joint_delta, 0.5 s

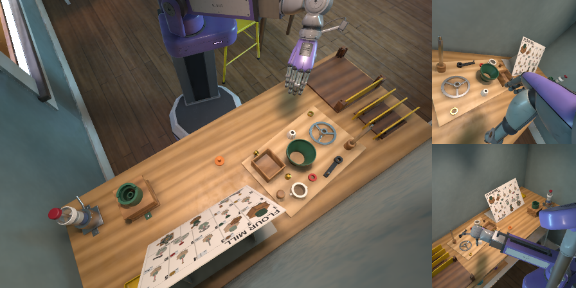R joints -44 102 55 -35 -90 77, 533 325 216, 4 7 -100, 81 -58 -1, 93, tips 15 -10 122, 21 103 119, 4 105 123, -13 105 119, -28 101 98. Torso joints 642. Base. Camera 980 -56 843, -42 4 -91, 25 97 -8

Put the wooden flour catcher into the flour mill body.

R615451531490537558500t500500500 B500500500
